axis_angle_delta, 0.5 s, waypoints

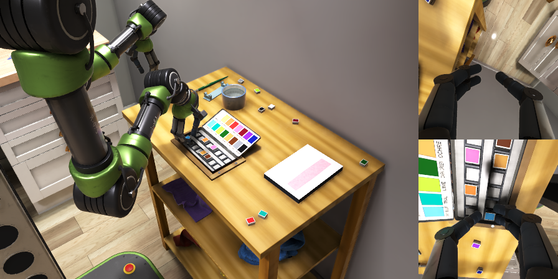R 432 13 25, 0 0 -100, -98 -21 0, 21, tips 0 -20 145, 12 17 145, -12 19 147. L 501 381 66, 0 0 -100, -35 94 1, 25, tips 0 22 145, 12 -20 146, -12 -20 146. Base. Camera -32 -770 771, 43 63 -65, 79 -61 -6

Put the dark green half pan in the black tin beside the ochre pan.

right position: 0.9 -1.3 2.0; rotation: 0.03 -0.10 0.99 0.9; gripper: 2.5; thumb: 0.0 0.0 0.0; index: 0.0 0.2 0.1; middle: 0.0 0.3 0.0
left position: -0.1 0.0 0.0; thumb: 0.0 0.0 0.0; index: 0.0 0.0 0.0; middle: 0.0 0.0 0.0
base: 0.0 0.0 0.0
